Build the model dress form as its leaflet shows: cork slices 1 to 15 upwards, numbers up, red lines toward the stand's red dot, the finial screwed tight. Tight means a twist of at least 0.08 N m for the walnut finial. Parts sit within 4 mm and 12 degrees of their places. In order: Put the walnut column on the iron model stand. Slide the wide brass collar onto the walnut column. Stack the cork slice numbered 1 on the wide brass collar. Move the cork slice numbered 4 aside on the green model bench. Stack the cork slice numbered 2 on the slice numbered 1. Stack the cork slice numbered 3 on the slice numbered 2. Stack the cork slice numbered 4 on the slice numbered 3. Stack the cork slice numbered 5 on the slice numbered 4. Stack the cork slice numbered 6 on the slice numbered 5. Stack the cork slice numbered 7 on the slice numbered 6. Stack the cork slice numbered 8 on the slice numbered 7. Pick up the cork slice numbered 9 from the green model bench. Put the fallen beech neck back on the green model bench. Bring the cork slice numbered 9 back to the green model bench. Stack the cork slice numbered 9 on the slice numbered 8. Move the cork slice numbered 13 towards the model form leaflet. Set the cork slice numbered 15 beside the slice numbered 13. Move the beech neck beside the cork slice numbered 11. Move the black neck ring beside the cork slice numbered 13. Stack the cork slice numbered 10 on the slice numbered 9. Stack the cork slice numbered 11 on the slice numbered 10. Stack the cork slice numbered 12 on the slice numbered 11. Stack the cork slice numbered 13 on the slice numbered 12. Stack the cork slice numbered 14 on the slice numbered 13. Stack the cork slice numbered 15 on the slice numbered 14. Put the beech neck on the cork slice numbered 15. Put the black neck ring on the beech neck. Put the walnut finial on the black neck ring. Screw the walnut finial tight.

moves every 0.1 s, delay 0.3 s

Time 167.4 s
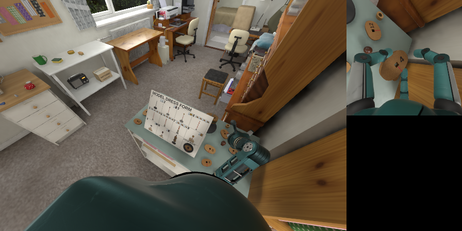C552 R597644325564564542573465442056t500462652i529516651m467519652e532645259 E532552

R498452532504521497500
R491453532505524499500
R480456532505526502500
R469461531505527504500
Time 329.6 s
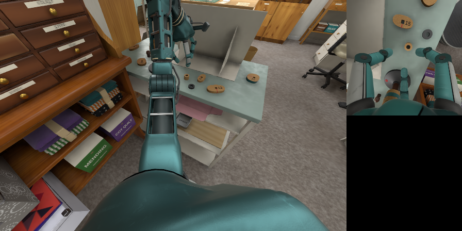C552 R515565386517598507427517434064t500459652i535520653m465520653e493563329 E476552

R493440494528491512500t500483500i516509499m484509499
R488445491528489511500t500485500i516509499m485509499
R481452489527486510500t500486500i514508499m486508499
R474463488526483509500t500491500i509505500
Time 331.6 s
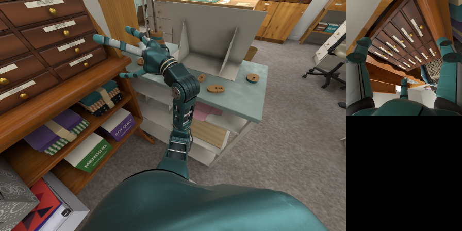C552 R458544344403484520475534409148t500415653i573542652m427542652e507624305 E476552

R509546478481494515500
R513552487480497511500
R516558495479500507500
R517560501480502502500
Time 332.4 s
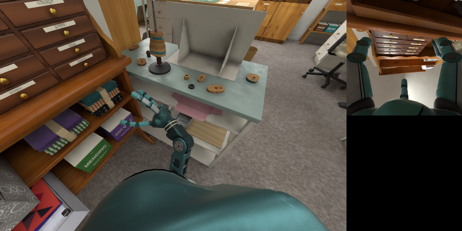C552 R464584327415453523487477403148t500415653i573542652m427542652e497651249 E476552

R524556501487499488500
R528554498487497487500
R531552494488495487500
R535548488489493488500
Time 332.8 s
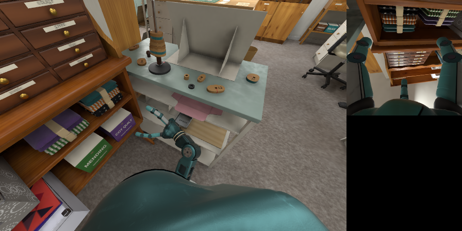C552 R472609329411469533481458411148t500415653i573542652m427542652e495651242 E476552

R538544482489492489500
R541538476490490490500
R541532472491489491500
R534522474493491493500
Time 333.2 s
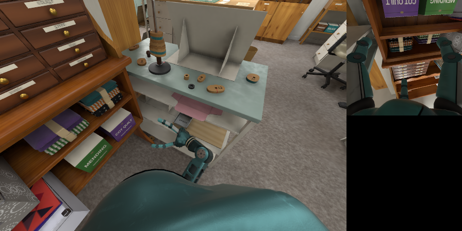C552 R485633326405491531478446418148t500415653i573542652m427542652e497651246 E476552

R524514480495493496500
R512506489497496498500
R504502496
R500500500500499499500
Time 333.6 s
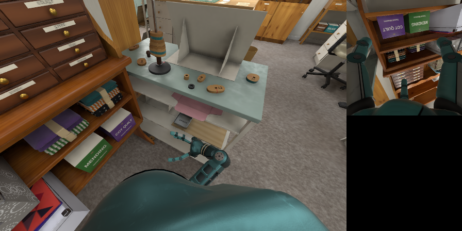C552 R502647315402506518482438423148t500415653i573542653m427542652e505650251 E476552

hold
B500500501
B500500508
B500500521
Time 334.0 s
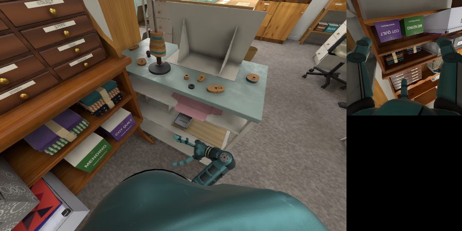C552 R505649312401508514484437424148t500415653i573542653m427542652e508649252 E476552

B500500536
B500500550
R499500500 B500500561
B500500569
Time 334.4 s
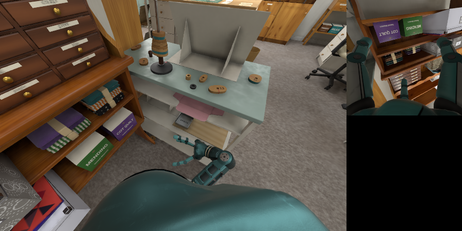C552 R505648312401508514484437424148t500415653i573542653m427542652e508649253 E476552

B500500573
B500500574
B500500571
B500500566
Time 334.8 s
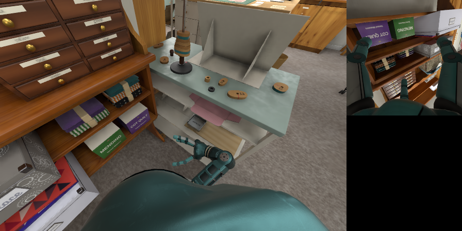C552 R505649312401508514484437424148t500415653i573542653m427542652e507649253 E476552

B500500557
B500500546
B500500533
B500500518
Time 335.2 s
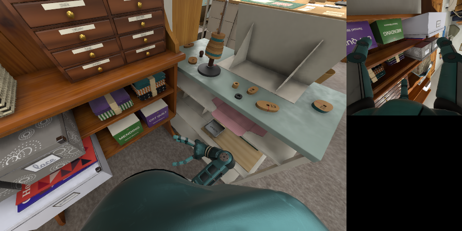C552 R505649312401508514484437424148t500415653i573542653m427542652e507649253 E476552

R501500500 B504500505
B516500499
B533500498
B546500499
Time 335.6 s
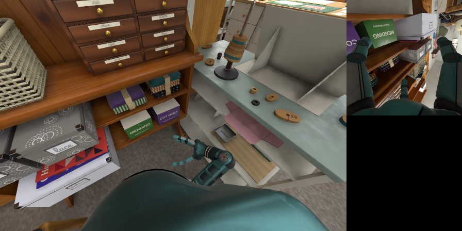C552 R505649312401508514484437424148t500415653i573542653m427542652e508649253 E476552

B550500499
B547500499
B538500499
B522500500
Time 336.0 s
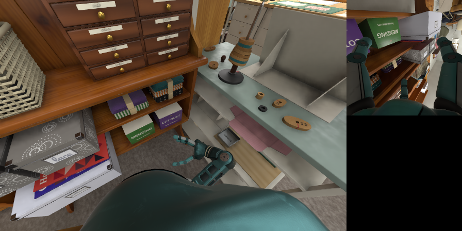C552 R505648312401508514484437424148t500415653i573542653m427542652e508649253 E476552

B507500497
B499500490
B499500478
B500500466
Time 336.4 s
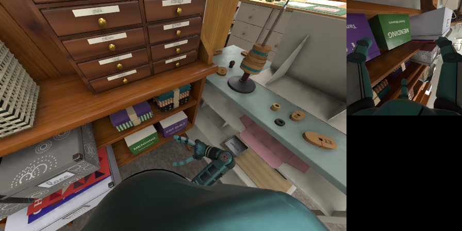C552 R505649311401508514484437424148t500415653i573542653m427542652e508649252 E476552

R501500500 B500500455
B500500446
B500500438
B500500431
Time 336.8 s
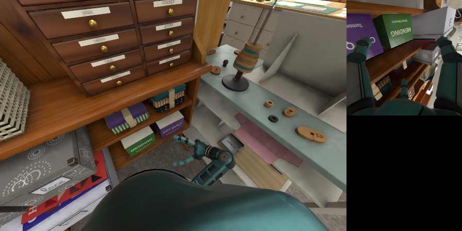C552 R505649312401508514484437424148t500415653i573542653m427542652e508649253 E476552

B500500426
B500500422
B500500421
B500500421
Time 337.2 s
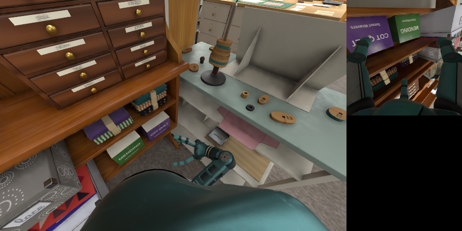C552 R505648312401508514484437424148t500415653i573542653m427542652e509649252 E476552

B500500422
B500500425
B500500431
B500500438
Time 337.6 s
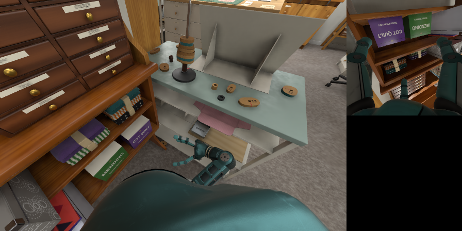C552 R505648312401508514484437424148t500415653i573542653m427542652e508649253 E476552

B500500446
B500500456
B500500466
B500500477
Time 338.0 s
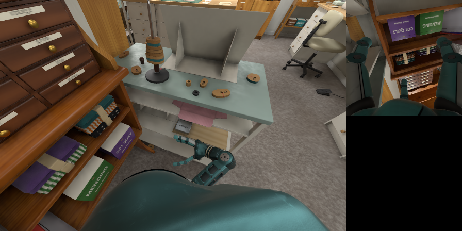C552 R505648312401508514484437424148t500415653i573542653m427542652e508649253 E476552

R499500500 B500500489
hold
hold
hold
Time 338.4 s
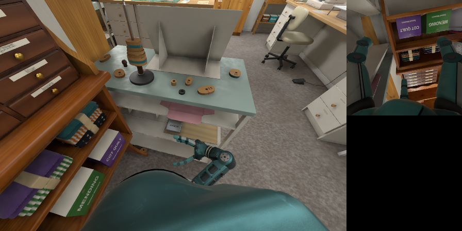C552 R505648312401508514484437424148t500415653i573542653m427542652e508649253 E476552

B500500500
R500503500e500503500
R500508500e500508500
R500514500e500514500
R500518500e500519500
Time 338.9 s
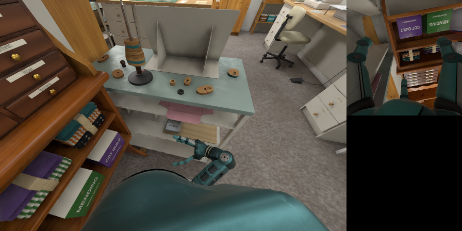C552 R505648312401508514484437424148t500415653i573542653m427542652e508649253 E476552

R500522500e500521500
R500526500e499521499
R500525500e499521499
R500522500e500521500
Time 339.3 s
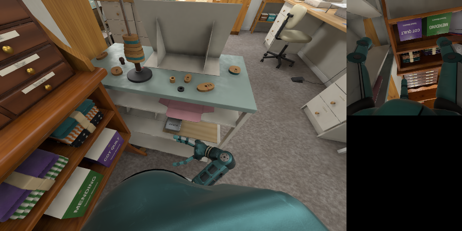C552 R505649312401508514484437424148t500415653i573542653m427542652e508649253 E476552

R500520500e500521500
R500520500e500521500
R500521500e500521500
R500520500e500521500
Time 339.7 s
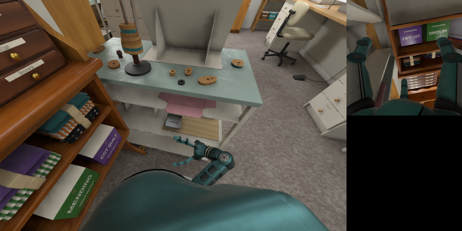C552 R505650312401508514484437424148t500415653i573542653m427542652e507649252 E476552

R500521500e500521500
R500522500e500521500
R500521500e500521500
R500520500e500521500
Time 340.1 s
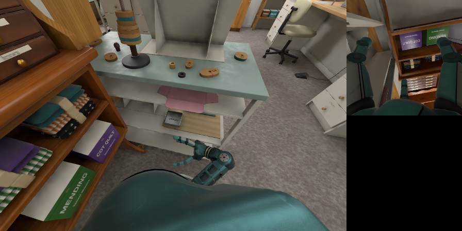C552 R505650312401508514484437424148t500415653i573542653m427542652e507649252 E476552

R500521500e500521500
R500520500e500521500
R500521500e500521500
R500520500e500521500
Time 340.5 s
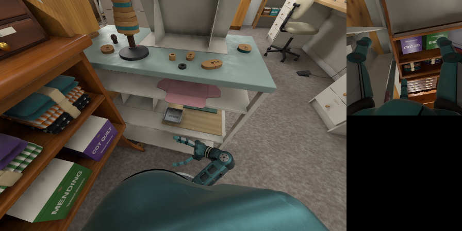C552 R505650312401508514484437424148t500415653i573542653m427542652e507649252 E476552

R500521500e500521500
R500520500e500521500
R500520500e500521500
R500521500e500521500
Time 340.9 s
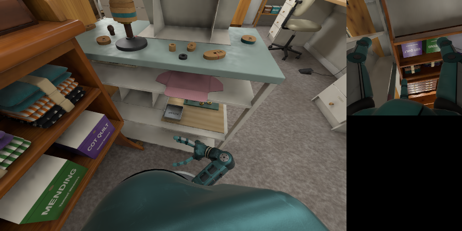C552 R505650312401508514484437424148t500415653i573542653m427542652e507649252 E476552

R500520500e500521500
R500515500e501521501
R500510500e501516501
R500505500
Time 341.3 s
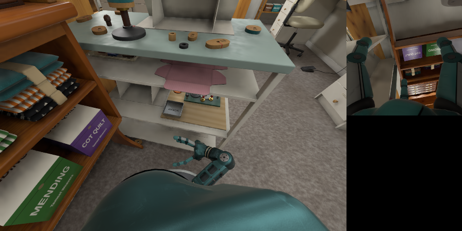C552 R505650312401508514484437424148t500415653i573542653m427542652e507649252 E476552

hold
hold
hold
hold
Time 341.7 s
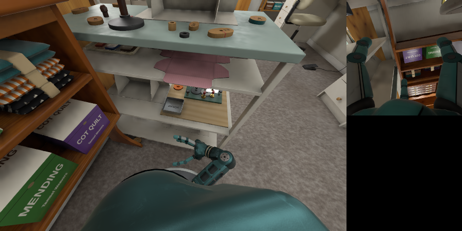C552 R505648312401508514484437424148t500415653i573542653m427542652e508649253 E476552

R489501503499496498500
R477502506498492496500
R462505508496487495500
R452509507493484495500
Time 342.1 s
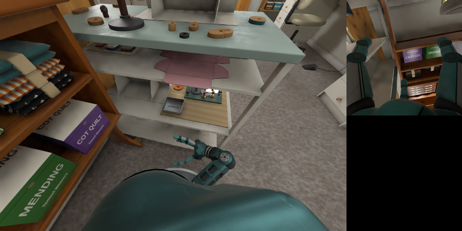C552 R505649312401508514484437424148t500415653i573542653m427542652e508649253 E476552

R447515506489484495500
R447521505487487495500
R448524509488491494500
R450525514490496491500
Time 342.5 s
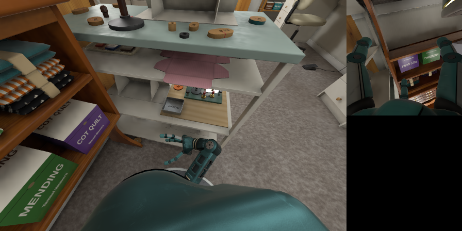C552 R487652314402515492495432427148t500415653i573542653m427542652e505649255 E476552

R452527518493500488500
R454529520494504487500
R456530522494508486500
R457530523494511485500
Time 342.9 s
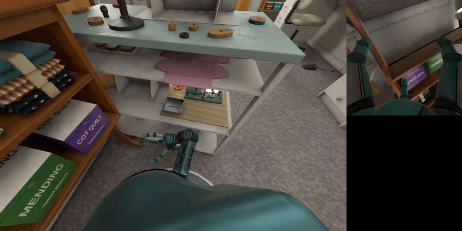C552 R465662319405523477495421439148t500415653i573542653m427542652e501649259 E476552

R459531524493514484500
R461534524492517483500
R465538524494519483500
R469539524496518483500
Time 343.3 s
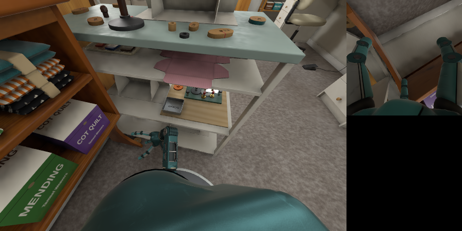C552 R447675328410540484473419449148t500415653i573542653m427542652e496649262 E476552

R476534521499514484500
R483526516502509487500
R489517510502506491500
R493510506502503495500
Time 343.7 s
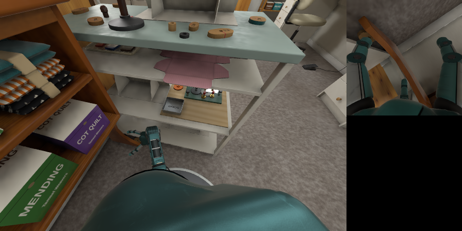C552 R432691338420560501443425466148t500415653i573542653m427542652e489647268 E476552

R497505503501502497500
hold
R500500501
hold
